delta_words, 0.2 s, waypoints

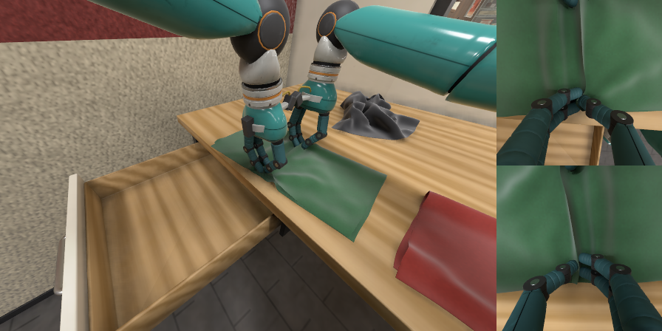R 143 235 377, -8 99 -6, -65 -1 76, 0, tips 0 -9 146, 12 7 147, -12 6 146. L 39 235 278, 11 99 9, 65 0 -76, 0, tips 0 7 145, 12 -4 147, -12 -5 144. Base. Head -8 40. Camera 1052, 0 64 77, 100 0 0

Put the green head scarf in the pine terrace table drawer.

R right 1 up 1 tipaway 0t500518491i500485493m500488495 L left 1 tipaway 0t500484491i500516492m500508496 B500500500
